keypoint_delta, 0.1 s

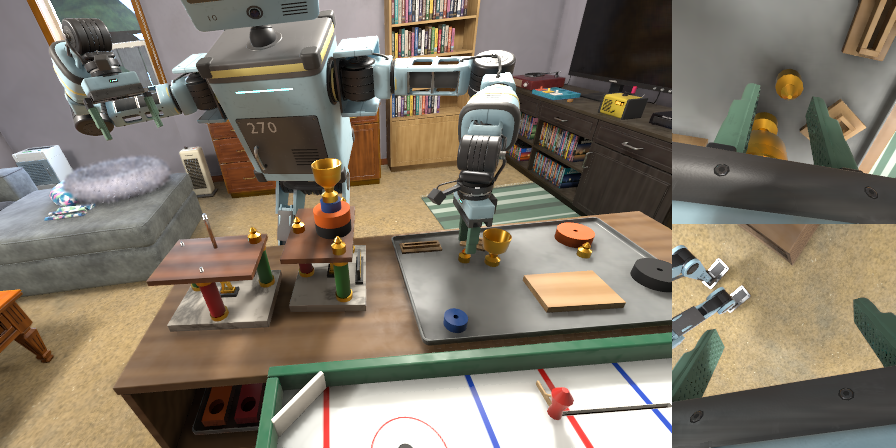R -518 160 800, 19 97 -17, -66 0 -75, 110. L 257 440 600, 0 100 0, 3 0 100, 41. Base. Camera 1301, -5 52 85, 100 10 0

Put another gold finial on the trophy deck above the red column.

R500500500 L501503506497499500503499500 B500500500
